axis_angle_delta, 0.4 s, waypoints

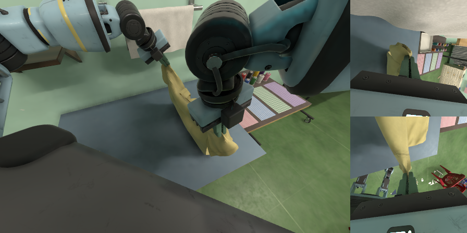R 365 -27 263, 9 -28 -95, 70 -66 26, 4. L 642 239 262, 55 -24 -80, 46 -71 54, 3. Base. Head 20 52. Camera 178 26 519, 58 21 -78, 35 -94 0

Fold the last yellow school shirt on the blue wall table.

right position: 0.6 -1.8 0.0; rotation: 0.00 0.00 -1.00 4.2; gripper: 0.6
left position: 2.5 -3.8 0.0; rotation: 0.03 0.05 -1.00 4.3; gripper: 0.0
base: -0.7 -0.9 4.0
head: -0.1 -0.1
